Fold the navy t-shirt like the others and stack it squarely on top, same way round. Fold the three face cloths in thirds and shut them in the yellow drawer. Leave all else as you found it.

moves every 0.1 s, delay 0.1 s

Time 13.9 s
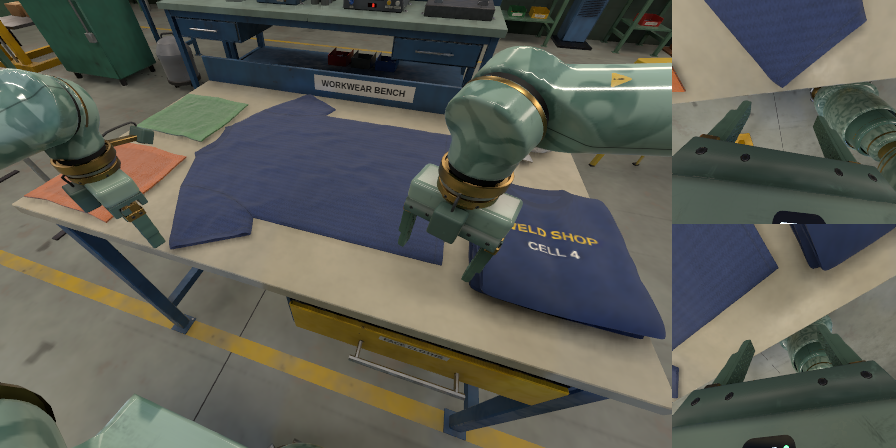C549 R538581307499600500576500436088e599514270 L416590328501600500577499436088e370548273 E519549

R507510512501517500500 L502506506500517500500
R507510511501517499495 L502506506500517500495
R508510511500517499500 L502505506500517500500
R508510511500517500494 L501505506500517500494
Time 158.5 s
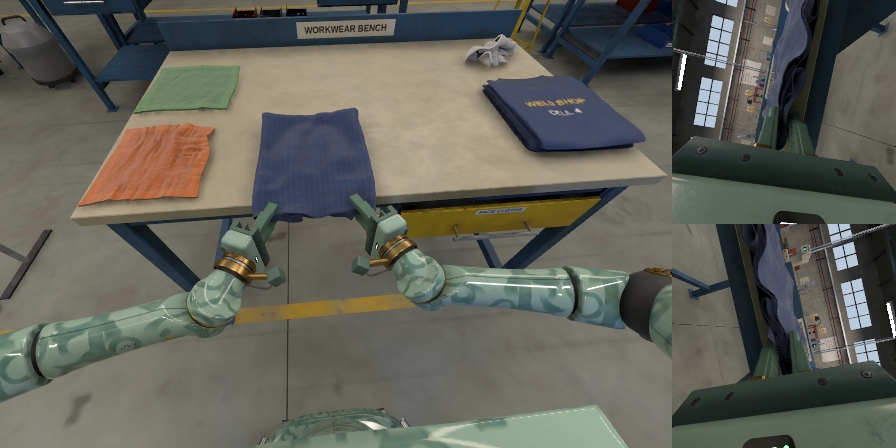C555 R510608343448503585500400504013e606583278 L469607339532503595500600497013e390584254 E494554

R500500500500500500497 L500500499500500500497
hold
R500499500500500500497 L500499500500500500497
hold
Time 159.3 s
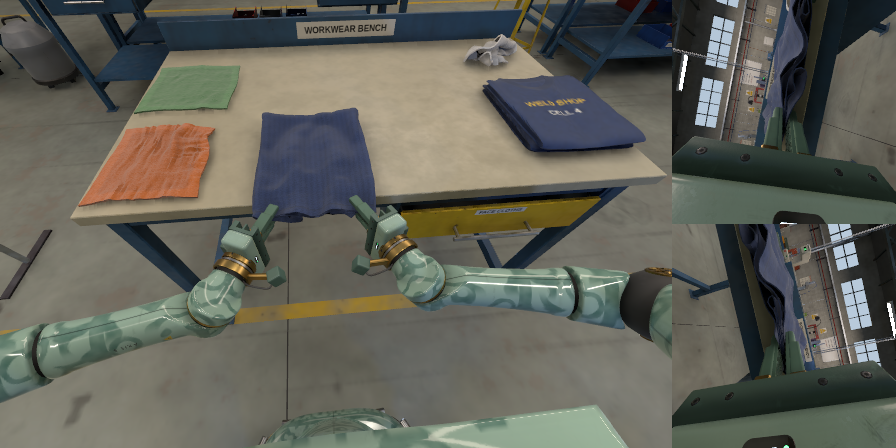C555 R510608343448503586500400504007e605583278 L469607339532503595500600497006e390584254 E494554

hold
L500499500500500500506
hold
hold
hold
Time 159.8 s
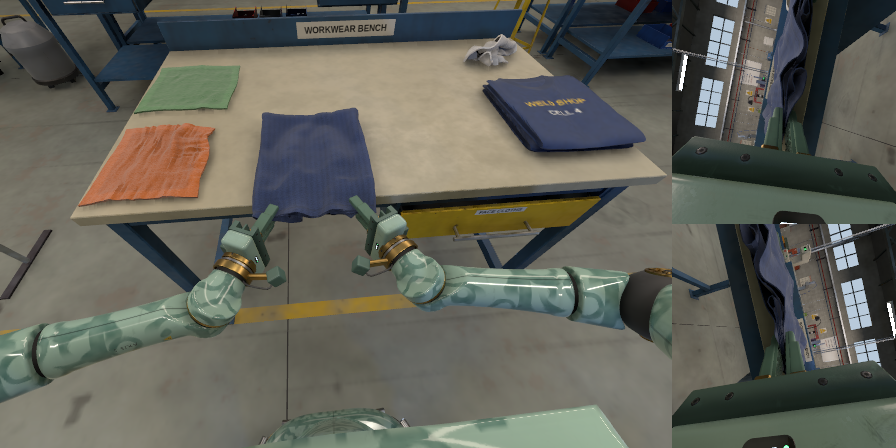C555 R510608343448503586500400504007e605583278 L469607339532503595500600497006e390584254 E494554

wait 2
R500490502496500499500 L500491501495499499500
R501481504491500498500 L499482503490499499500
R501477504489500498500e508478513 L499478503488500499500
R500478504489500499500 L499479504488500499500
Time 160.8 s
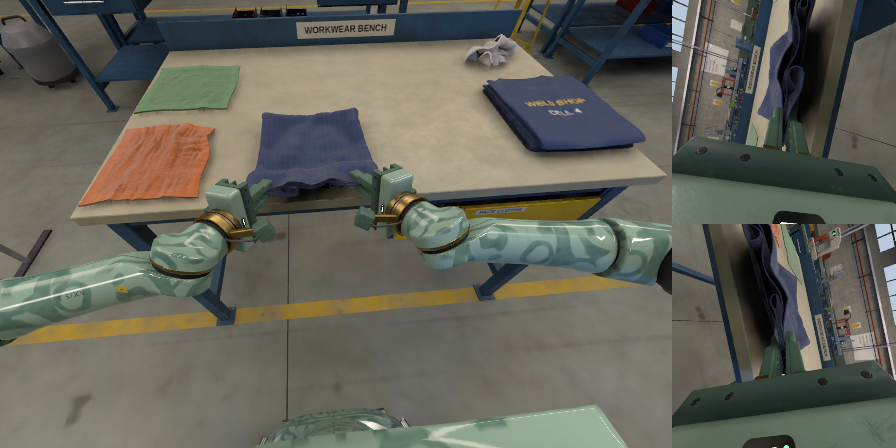C555 R510591348449531580496406534007e609566288 L468590343533531589503594466006e384568264 E494554

R499476508485500498500 L498476509484499498500
R500476508485500498500 L498476509484499499500
R500477507484500498500 L498477509485500499500
R500476508485500498500 L498476509485500499500
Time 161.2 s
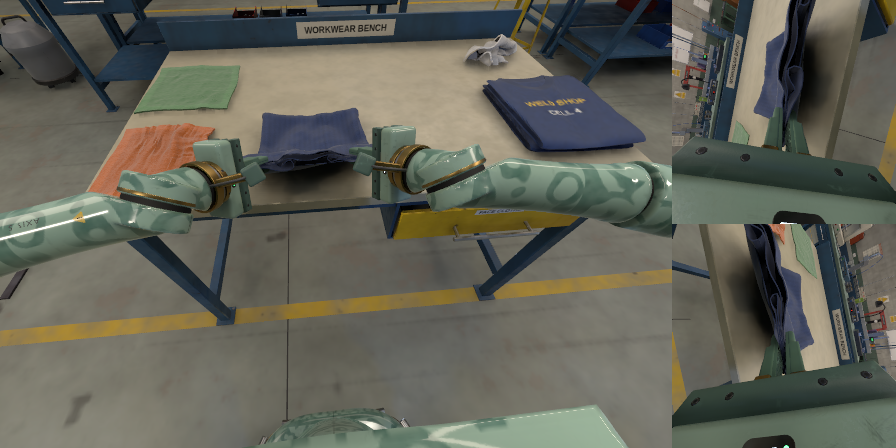C555 R510581352450550571494416554007e608552295 L468580347534550580506584446006e384555271 E494554

R499474508487500499500 L498474509487500499500
R499473510489500499500 L499473510489500499500
R499473510490500499500 L498474511490499499500
R499472511491500499500 L498473512490499499500
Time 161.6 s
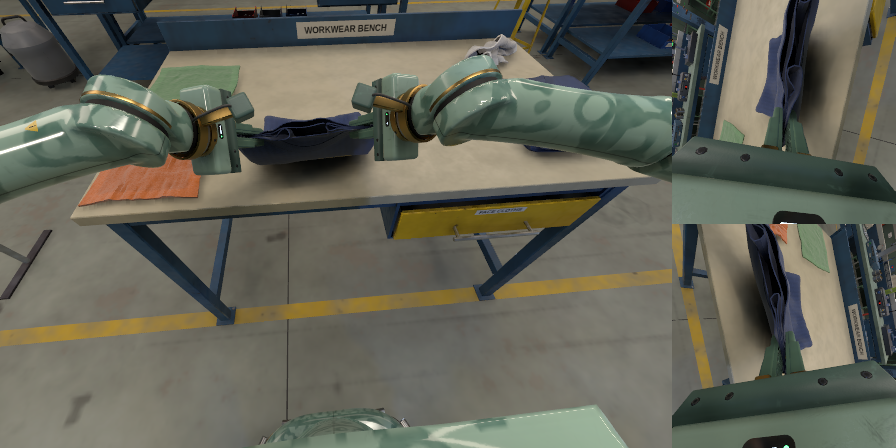C555 R510569356451562561493427568007e605540299 L467568351535562570507573432006e386543277 E494554

R499472511491500498500e490472507 L498472511490499499500
R499473510490500498500 L498472510491500499500
R499472510490500499500 L498472510491500499500
R499472510491500499500 L498473511491499499500
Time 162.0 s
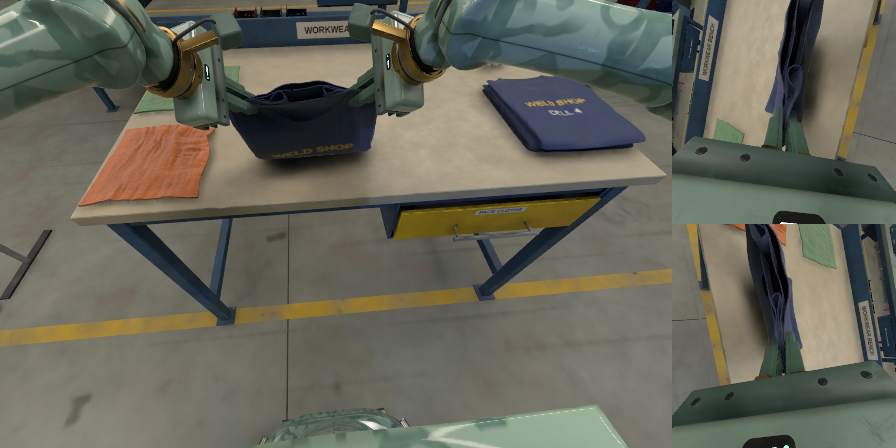C555 R509559361452570553491436576007e602531302 L466558356536570562508564424006e389536280 E494554

R499472510491500499500 L499472511491499500500
R499472510491500499500 L499472510491500500500
R499473508493500499500 L499474509493500499500
R499474507496500500500 L499475508495499499500
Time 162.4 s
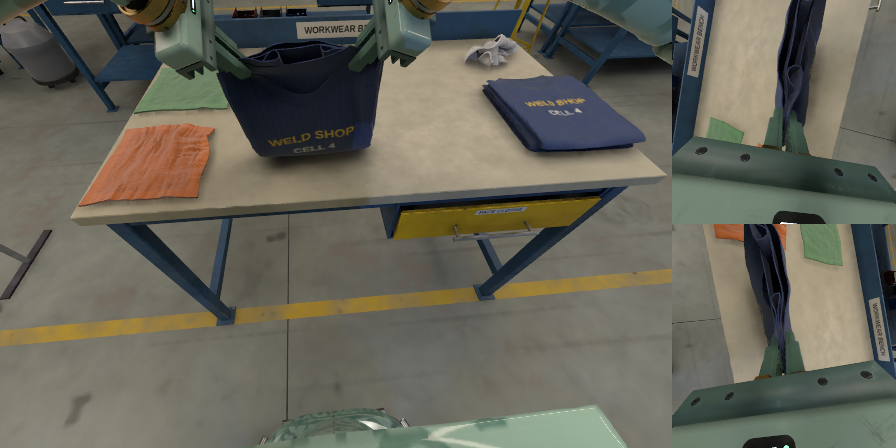C555 R509547365453577543491447584007e595523304 L466546360537577552509553416006e395527284 E494554

R499476506497500500500 L498476507496499500500
R500477506496500499500 L499477506497500500500
R500477507496500499500 L499477506497500500500
R499476507496501500500 L498477507496499500500
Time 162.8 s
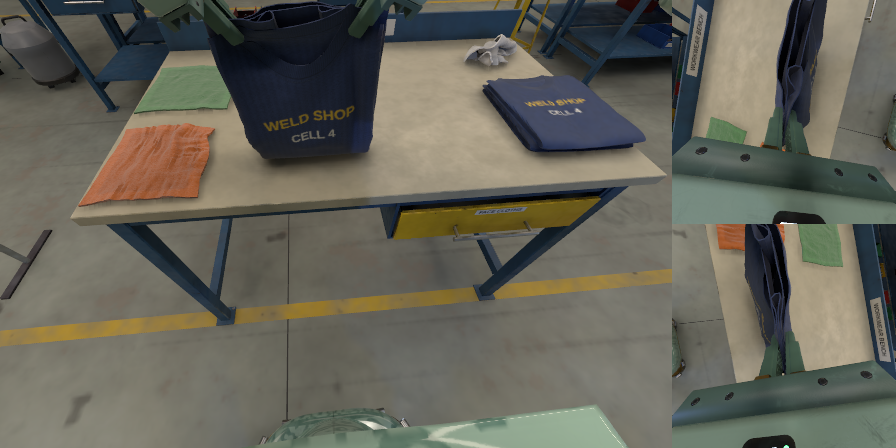C555 R508537368453580538490452587007e589517305 L466536364538580547509548413006e400520287 E494554

R499476506496501500500 L499476507496499500500
R500476506497500500500 L500475506496500500500
R500473504497500499500 L499473504497500500500
R500469502497500499500 L499469502497499500500
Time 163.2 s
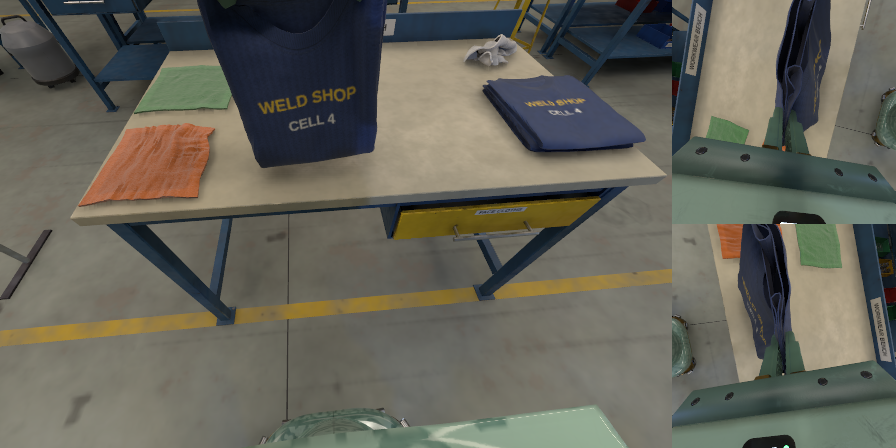C555 R508525372454582533490458590007e580509306 L465524367538583542510541409006e410512290 E494554

R500468501497500500500 L499467501497499500500
R500470501497500500500 L500469501497499500500
R500481500 L500481500
R500493499
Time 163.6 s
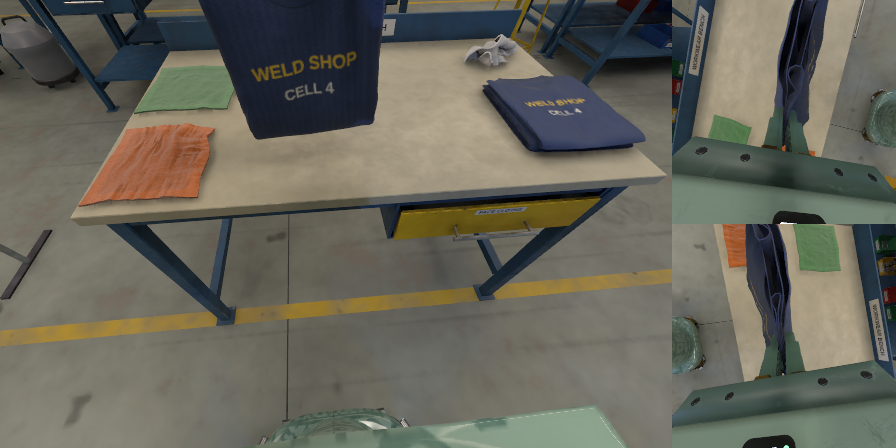C555 R508514372454584529489462592007e571503305 L465513367538584539510538408006e418504290 E494554

hold
hold
hold
hold
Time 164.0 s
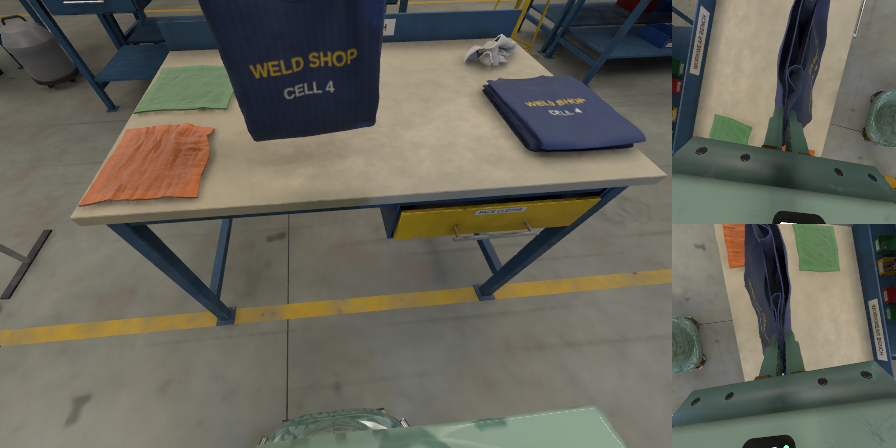C555 R508514372454584530490462592007e571502305 L465513367538584539510538408006e418504290 E494554

hold
hold
hold
hold
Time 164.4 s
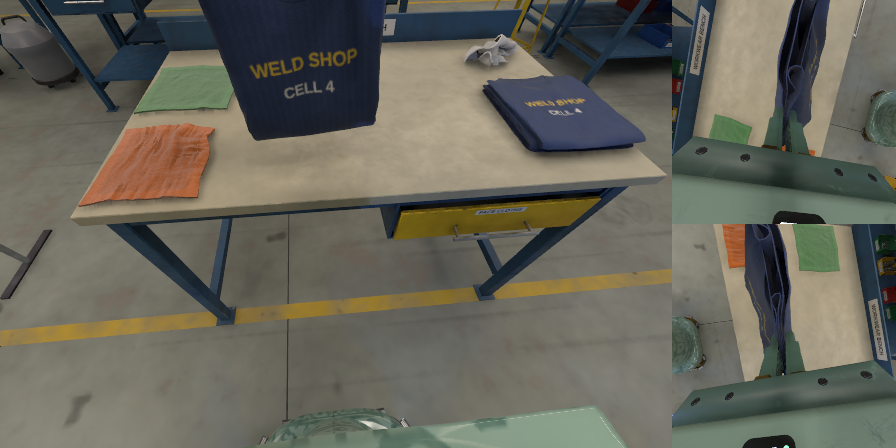C555 R508514372454584530490462592007e571502305 L465513367538584539511538408006e418504290 E494554

hold
hold
hold
hold
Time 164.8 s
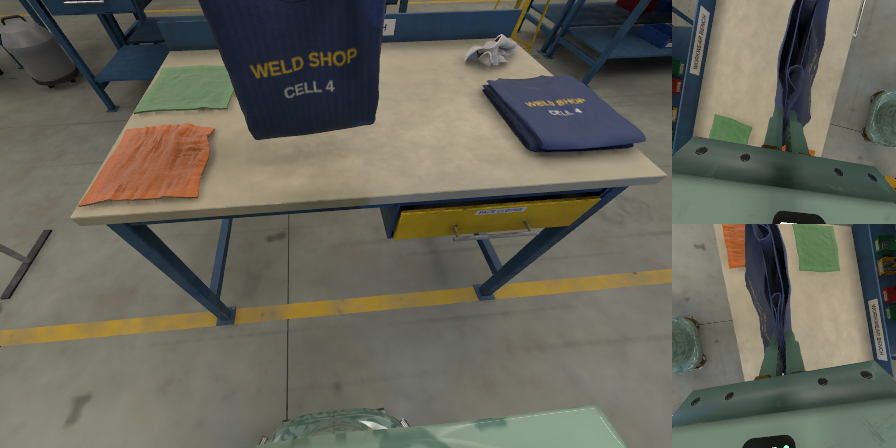C555 R508514372454584530490462592007e571503305 L465513367538584539511538408006e418504290 E494554

hold
hold
hold
B500497500
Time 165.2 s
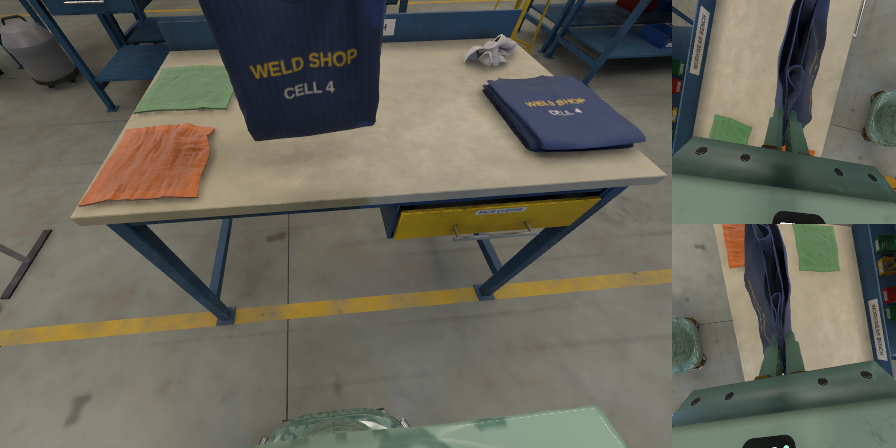C555 R508514372454584530490462592007e571503305 L465513367538584539511538408006e418504290 E494554

B500491500
B500485500
B500479500
B500473500
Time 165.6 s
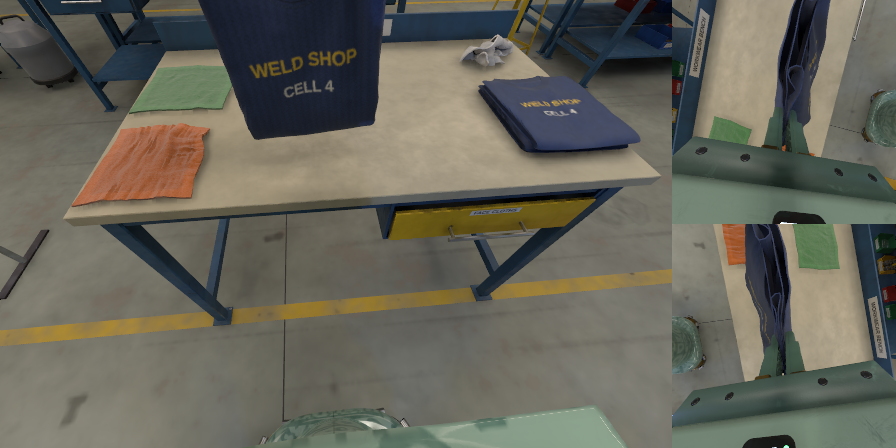C555 R508514372454584530490462592007e571503305 L465513367538584539511538408006e418504290 E494554

B501467500
B501462499
B500457499
B500453500
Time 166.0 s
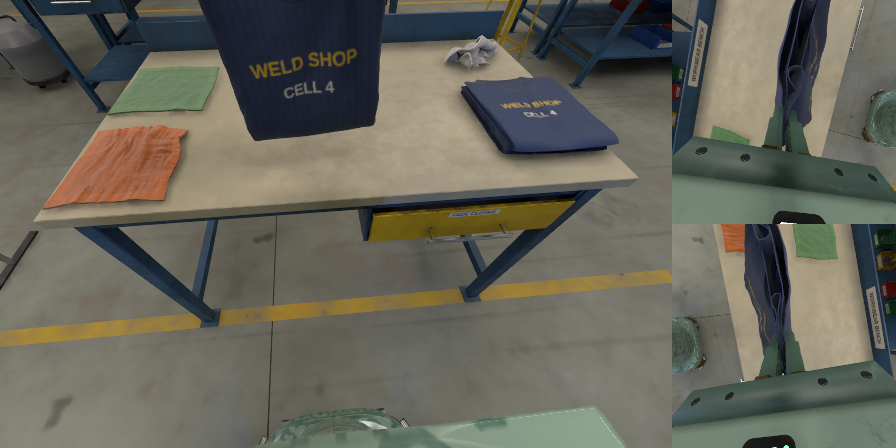C555 R508514372454584530490462592007e571502305 L465513367538584539511538408006e418504290 E494554

B501449500
B501445499
B500442499
B500438500
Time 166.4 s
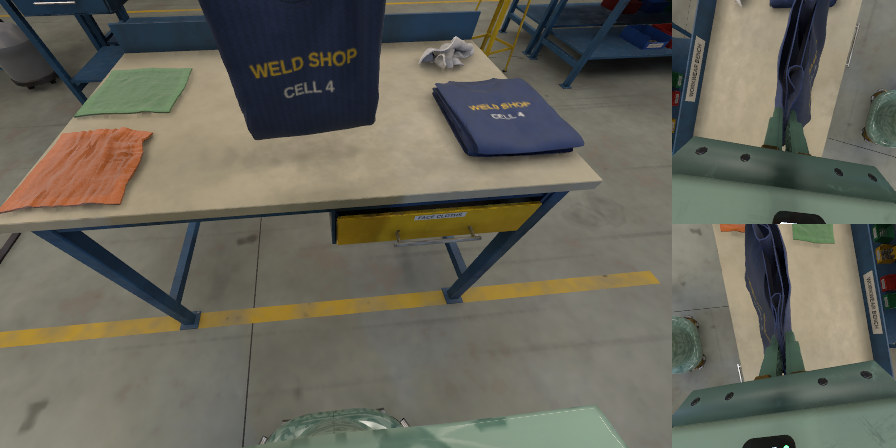C555 R508514372454584530490462592007e571502305 L465513367538584539511538408006e418504290 E494554

B501436500
B501434499
B501433499
B501432500
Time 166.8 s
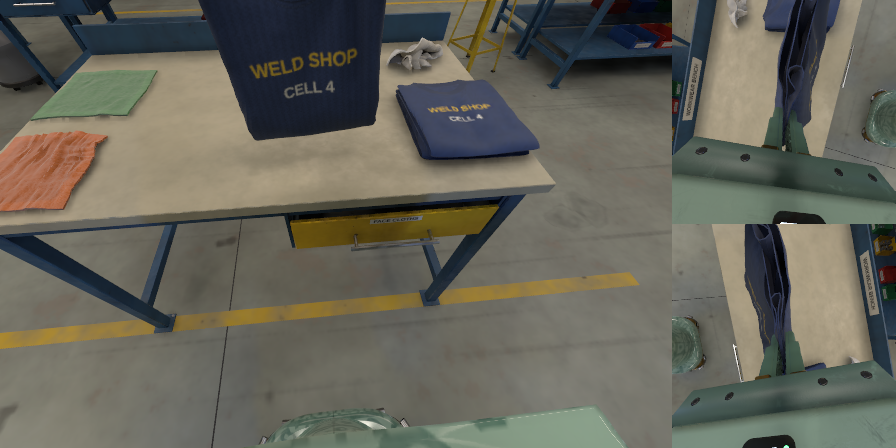C555 R508514372454584530490462592007e572503305 L465513367538584539511538408006e418504290 E494554

B501432499
B500432499
B500432500
B501434500
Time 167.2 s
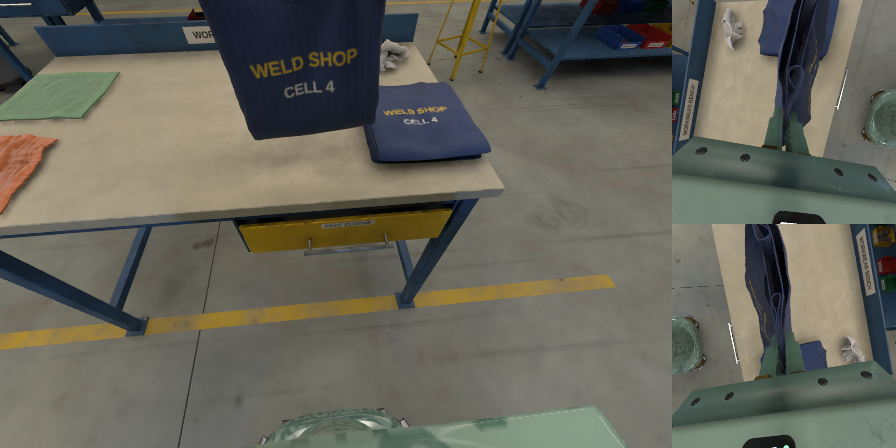C555 R508514372454584530490462592007e568502304 L465513367538584539511538408006e414504290 E494554

B501437499
B501439499
B501442499
B500445500
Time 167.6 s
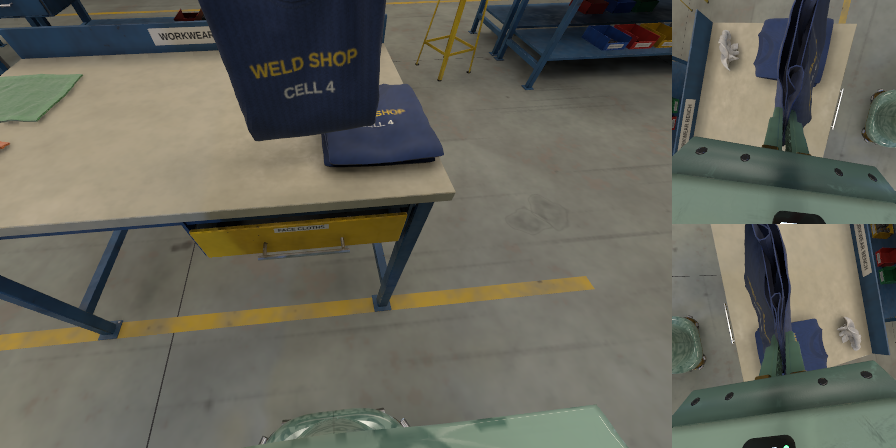C555 R508514372454584530490462592007e568503304 L465513367538584539511538408006e415504290 E494554

B500448500
B500452500
B501457499
B501462499
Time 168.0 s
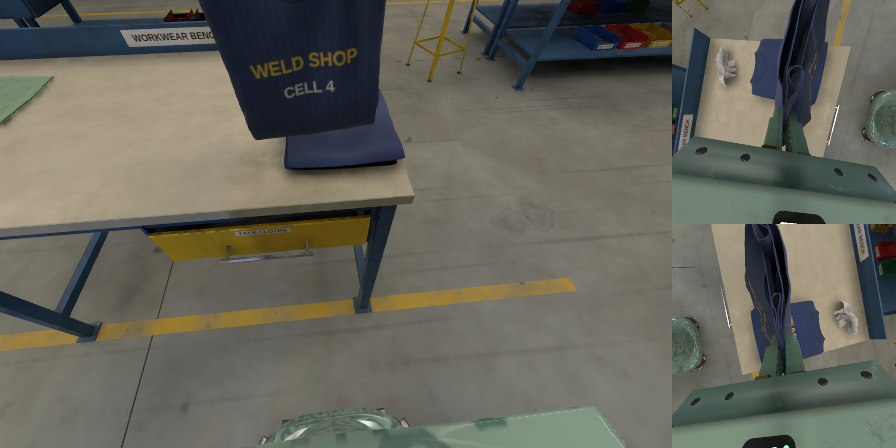C555 R508514372454584530490462592007e571503305 L465513367538584539511538408006e418504290 E494554

B500467500
B500472500
B500479500
B500485500
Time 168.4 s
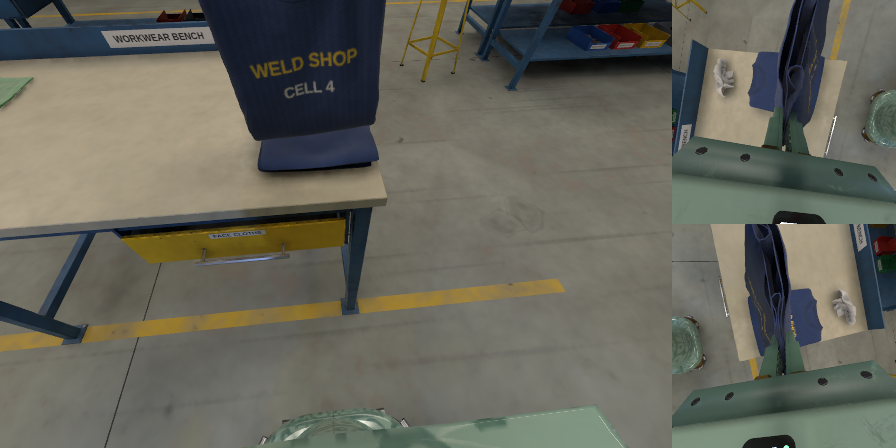C555 R508514372454584530490462592007e571503305 L465513367538584539510538408006e418504290 E494554

B500490500
hold
hold
hold
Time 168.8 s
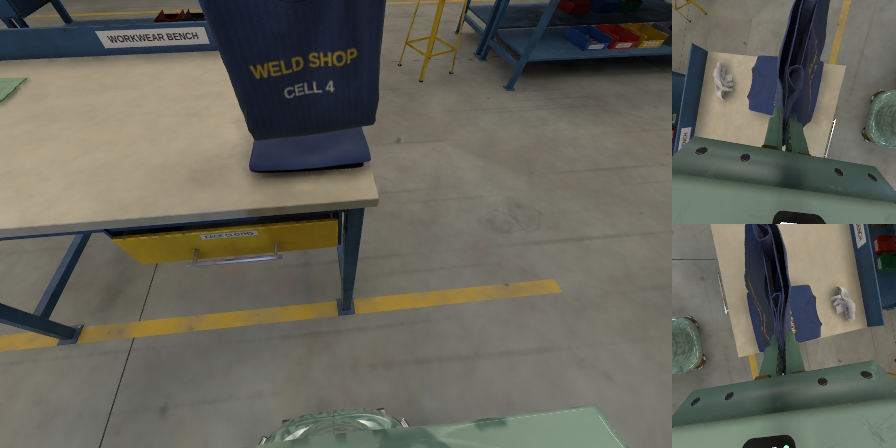C555 R508514372454584530490462592007e571503305 L465513367538584539511538408006e418504290 E494554

hold
hold
hold
hold
